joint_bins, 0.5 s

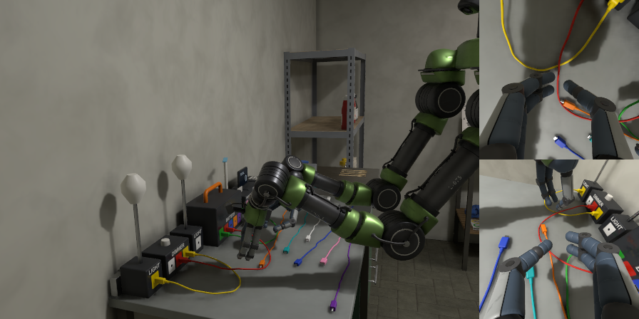R joints -14 25 90 57 -103 24, 638 92 87, 50 73 -46, 86 -37 34, 20, tips 0 -19 145, 12 18 146, -12 19 147. L joints 7 31 91 37 -96 106, 703 234 62, 29 8 -95, 28 -96 0, 13, tips 0 15 146, 12 -15 146, -12 -14 146. Torso joints 565. Base. Camera 543 1237 526, 16 -97 -20, -99 -15 -4

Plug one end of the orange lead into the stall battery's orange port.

129 137 112 130 111 106 41 128 128 128 128 128 128 128 128 128 128 131 122 126 127 147 27 128 128 128 128 128 128 128 128 128 128 128 128 128
